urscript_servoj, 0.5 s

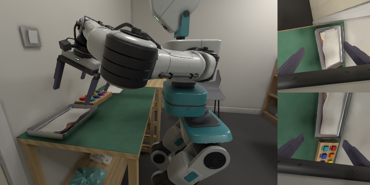R joints 108 6 -89 89 -97 93 0, 504 28 189, 42 -5 -90, 90 -12 43, 128. L joints 99 51 -78 109 82 -90 -39, 525 214 188, 42 -6 -91, 90 -11 42, 128. Torso joints 260. Base. Camera 224 706 357, 6 -95 -31, -100 -7 -1
servoj([1.8890, 0.1064, -1.5539, 1.5607, -1.6947, 1.6258, 0.0034]) # right
rq_move(0) # right
servoj([1.7197, 0.8875, -1.3664, 1.9068, 1.4259, -1.5647, -0.6857]) # left
rq_move(0) # left
set_torso([0.260])
set_base([0.000, 0.000, 0.0000])

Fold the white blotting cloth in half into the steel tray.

servoj([1.9020, 0.1036, -1.5421, 1.5593, -1.6802, 1.6409, 0.0038]) # right
servoj([1.7320, 0.8879, -1.3561, 1.9069, 1.4407, -1.5821, -0.6864]) # left
set_base([0.000, 0.000, -0.0003])
